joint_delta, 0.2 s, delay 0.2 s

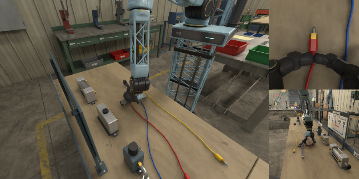R joints 11 68 14 101 113 -48 69, 616 -129 857, -21 -49 -85, -97 23 11, 0, tips 0 -13 157, 30 109 169, 0 7 160, -30 119 162. Torso joints 738. Base. Camera 1070 328 1439, -60 -53 -60, -66 75 -1

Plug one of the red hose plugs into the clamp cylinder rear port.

R495480495519491505520501t500525481i500492505m500462465r500490508 B500500500
